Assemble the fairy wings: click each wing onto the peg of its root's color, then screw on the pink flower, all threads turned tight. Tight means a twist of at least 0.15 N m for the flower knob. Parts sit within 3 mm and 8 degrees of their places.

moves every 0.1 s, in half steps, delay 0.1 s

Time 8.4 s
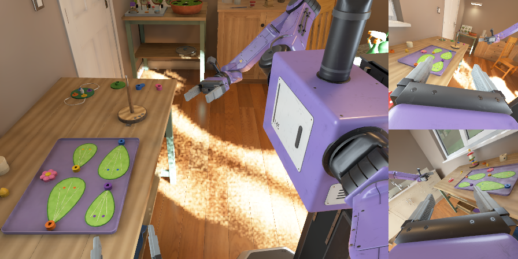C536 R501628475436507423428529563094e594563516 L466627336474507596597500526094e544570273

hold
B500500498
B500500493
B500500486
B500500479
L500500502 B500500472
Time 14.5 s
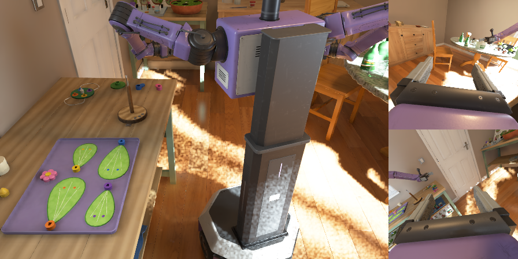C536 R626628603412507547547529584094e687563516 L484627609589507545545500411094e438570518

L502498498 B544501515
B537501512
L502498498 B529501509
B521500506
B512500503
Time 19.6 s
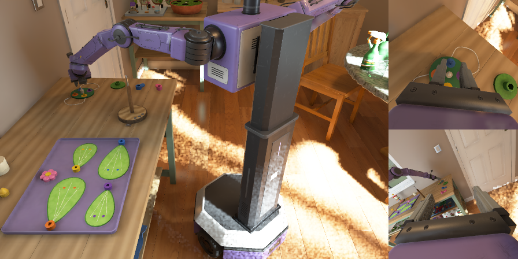C536 R575628638401507510511529595094e662563584 L352669588466574559587500550033e436585525

L501540488
L500534496
L500526500
hold
hold
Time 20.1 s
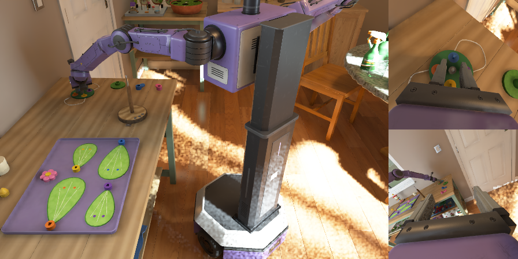C536 R575628638401507510511529595094e662563584 L352675586466574559587500550033e436590524

hold
L500500500500498500467
hold
hold
hold
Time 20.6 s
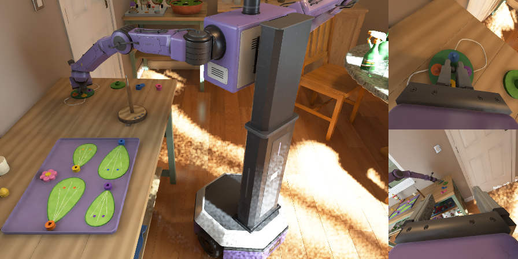C536 R575628638401507510511529595094e662563584 L352676586466574558586500551016e436591524

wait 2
L500496500
L500494498
L499492492500494500500
L498492478500484500500
L494492455500464500500
L493494433500446500500
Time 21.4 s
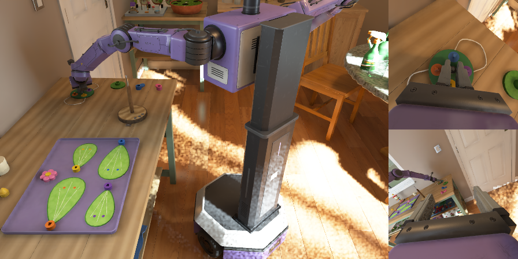C536 R575628638401507510511529595094e662563584 L352675585464574557585500553016e435588523

L492496417500434500500
L495500409498428500500
L499502407498426500500e482470422
L499500407498426500500e481486426
L499498405500426500500e488488443
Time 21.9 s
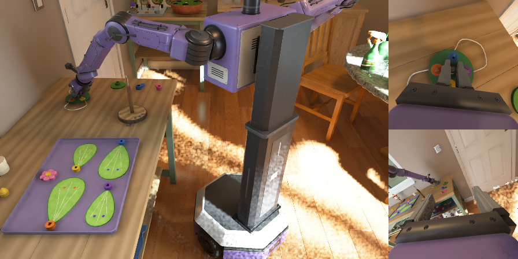C536 R575628638401507510511529595094e662563584 L350675569443573537555500584016e433577515

L499498405500426500500
L499498405500426500500
L499500405500426500500
L501500404500426500500
L501500404500426500500
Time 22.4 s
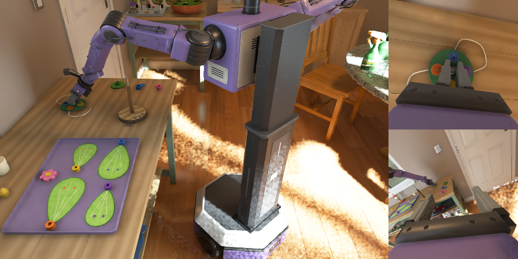C536 R575628638401507510511529595094e662563585 L350674551433574505507500600016e432575508

L503498404498426500500
L503498404498426500500
L505498406498426500500
L507500406500426500500
L507500408500426500500
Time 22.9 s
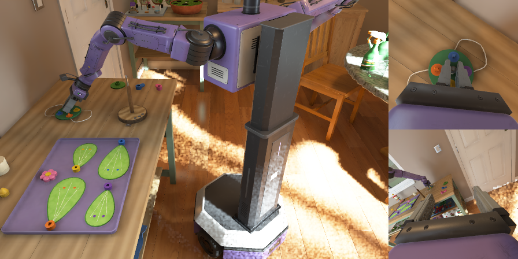C536 R575628638401507510511529595094e662563585 L351674531439574471457500590016e432576508

L509500408500424500500
L511500409498426500500
L511500413498426500500
L512500421500434502500
L511500433500442502500
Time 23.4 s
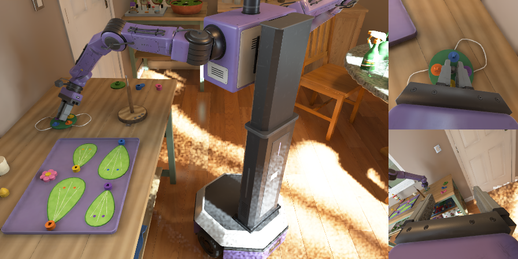C536 R575628638401507510511529595094e662563585 L353674515459574447421500561016e431583509

L509502449500458500500
L506504464500470500500
L502506480
L501506492
L500506498
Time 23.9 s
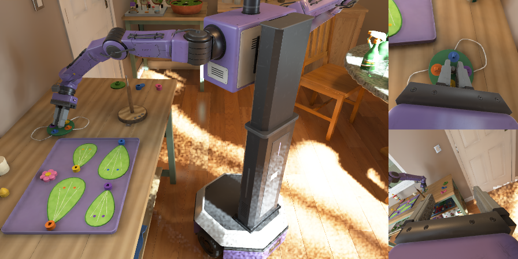C536 R575628638401507510511529595094e662563585 L354675503479574436405500531016e431590509

hold
hold
hold
L500502500500500500512
hold
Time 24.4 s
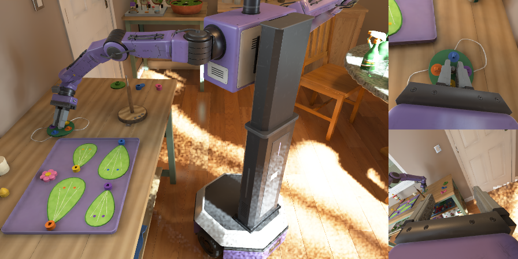C536 R575628638401507510511529595094e662563585 L354676502480574435404500529019e431591510

hold
L500500500
L500488500
L500468500
L503452492
L506444477
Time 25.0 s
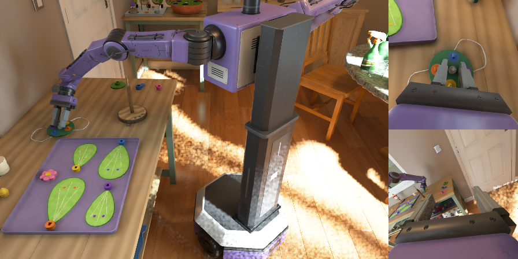C536 R575628638401507510511529595094e662563585 L354675502480574435404500529028e431590509

L518448443500498500503e497426451
L531458405500496500500e501416428
L543472372500494500504e506422402
L551486354500492498500e513434389
L553496348500492498503e519450385
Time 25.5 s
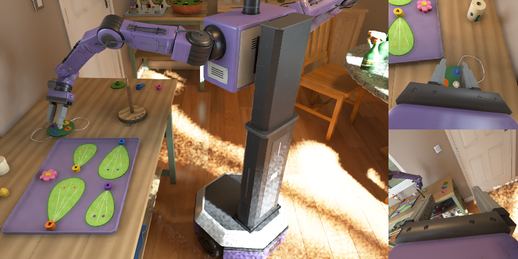C536 R575628638401507510511529595094e662563584 L358665490481574435404499528035e431575498

L553500350502494498500e523460392
L553502350500494498500
L553502350500494498500
L553502350500492500500
L551502350500492500500
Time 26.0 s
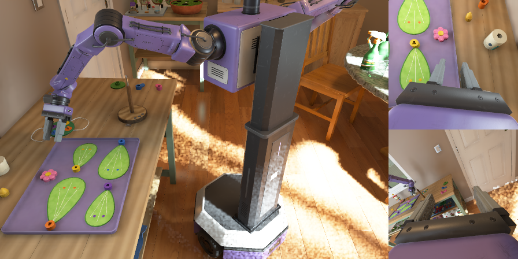C536 R575628638401507510511529595094e662563585 L368664459484574435403500524038e435566476

L551502350500494500500e529472455
L551500348500494498500e519468488
L551498348500494498500e509470509
L549496348500492500500e505480513
L549496348500492500500e504494500
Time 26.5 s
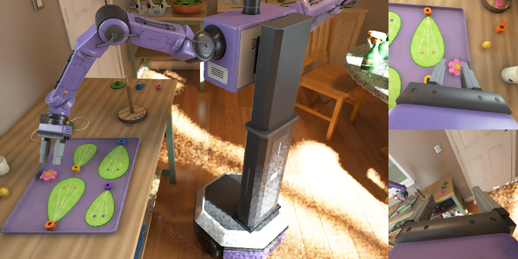C536 R575628638401507510511529595094e662563584 L378665429487575435402500520038e441561467

L549498348e503506488
L549498348500494500500e502516478
L551502348500494500500e505524468
L548504358500494500500e501534466
L543508372500494500500e504538464
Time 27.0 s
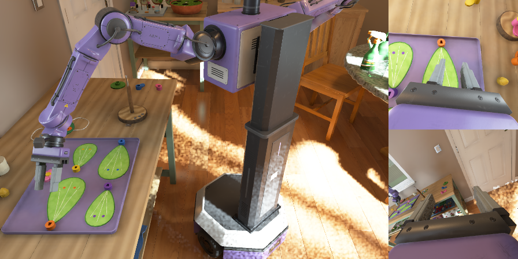C536 R575628638401507510511529595094e662563584 L388665398491576435401500515038e442562465

L534510397e503538468
L523512426
L514512455
L508510479
L503506492
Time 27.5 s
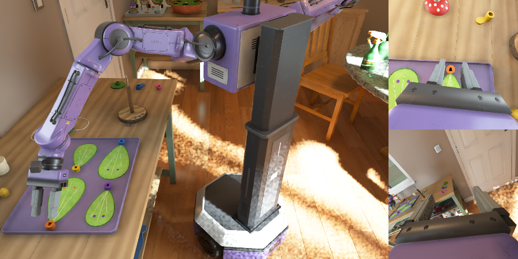C536 R575628638401507510511529595094e662564584 L395667378492576435401501512038e442569458

hold
hold
hold
L500516500
L500530500500500502500
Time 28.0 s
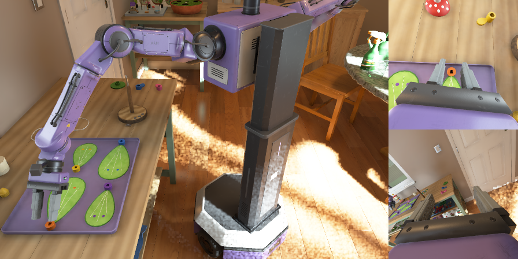C536 R575628638401507510511529595094e662564584 L395668377492576435401500512038e442570458

L500542500
L500542500
L500536500
L500526500
hold
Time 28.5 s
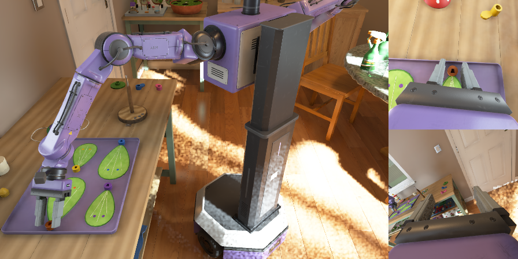C536 R575628638401507510511529595094e662564584 L395676377492576435401500512038e442575456

hold
hold
L500500500500500500462
hold
hold
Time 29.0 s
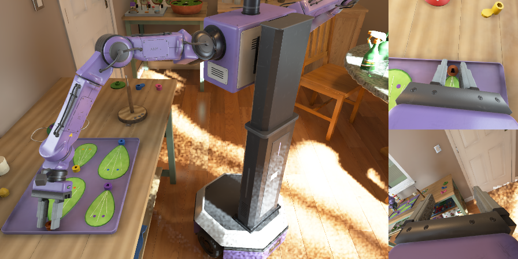C536 R575628638401507510511529595094e662564584 L395677377492576435401500512024e442576456

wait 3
L500478502
L500458504
L494442518500506500500
L490442539500514500500
L476450580500530500500
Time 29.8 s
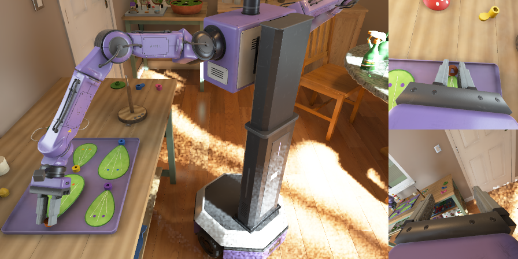C536 R575628638401507510511529595094e662564584 L395672378491576435401499513024e442572457

L462460619500544500500
L453474646500554500500
L452488660500558498500e448504702
L455502666502560496500e454546725
L457510671502560496500e475562713
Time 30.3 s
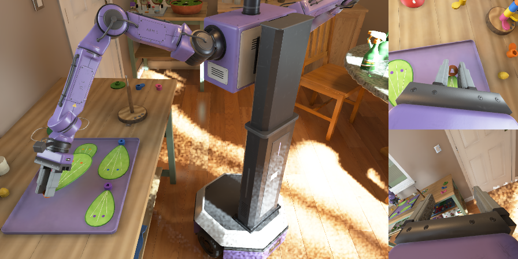C536 R575628638401507510511529595094e662563584 L388663399472575440409499541024e436562480

L457512671502560498500
L455506670500562500500
L453502668500562500500
L453500670500562500500e534518606
L453500670500562500500e537510592
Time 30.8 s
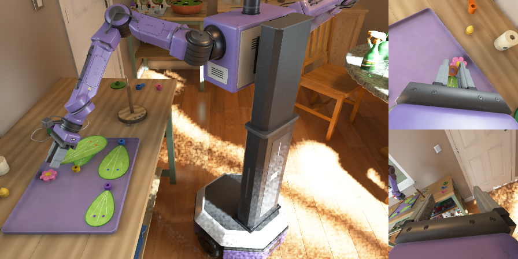C536 R575628638401507510511529595094e662563584 L379665434451576456433500575024e435572517

L453500672502562500500e537498574
L453500672502562500500
L455500670502562500500
L455502670500562500500e534494548
L457506671500560500500e530504543
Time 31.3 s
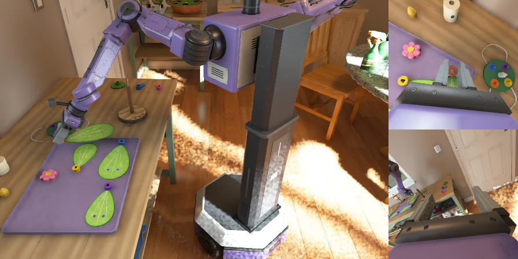C536 R575628638401507510511529595094e662563584 L371665465439576478466500594024e443572533

L462514657500556500500e523516536
L468520638502550500500
L478526602502538500500
L483526571502526500500
L490524539
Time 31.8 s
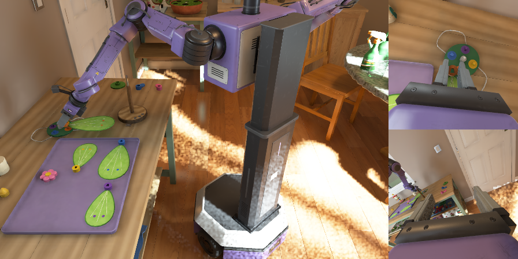C536 R575628638401507510511529595094e662563584 L362668498435576505507500600024e447574539

L496518520
L499512506500502500500
hold
hold
hold
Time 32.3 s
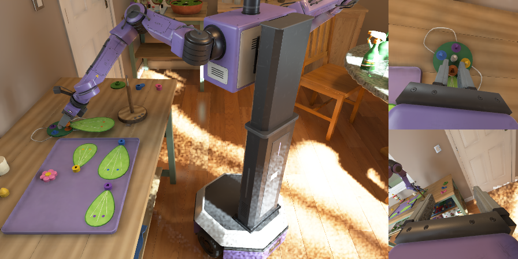C536 R575628638401507510511529595094e662563584 L361671503436576509514500599024e447576540

hold
L500500498
L498502498500502500500
L498506498
L500510498
L500512500
L500514500
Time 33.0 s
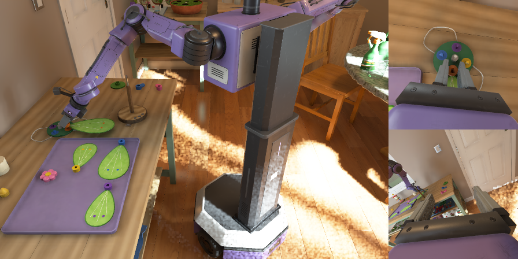C536 R575628638401507510511529595094e662563584 L361672503436576510515500599024e446577539

L500514500
L500514500e501518506
L500514500e501520506
L500514500e502514504
L500514500
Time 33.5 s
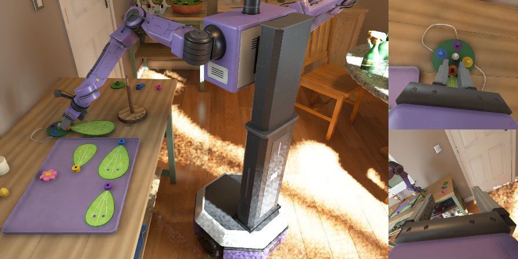C536 R575628638401507510511529595094e662563584 L361675503436576510515500599024e446580539

L500512500
L500516500500500500500
L500520500
L500524500
L500528500
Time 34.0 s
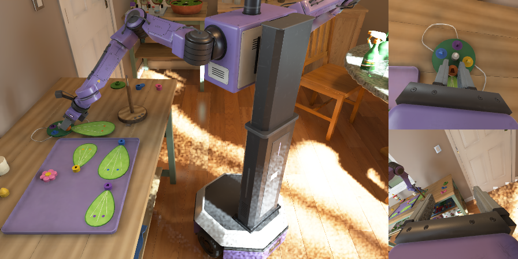C536 R576628638401507510511529595094e662564584 L361676503434575510514500599024e446581539

L500534500
L500538500
L496506500500500498500
hold
hold
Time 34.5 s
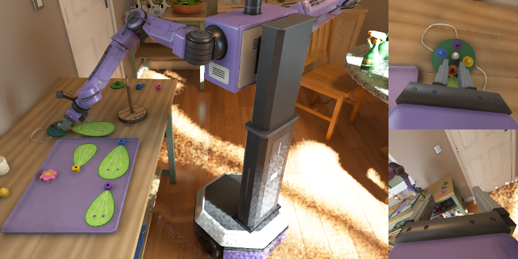C536 R576628638401507510511529595094e662564584 L361676503434574510515500599024e446582539

hold
L498504500
hold
L498502500
hold
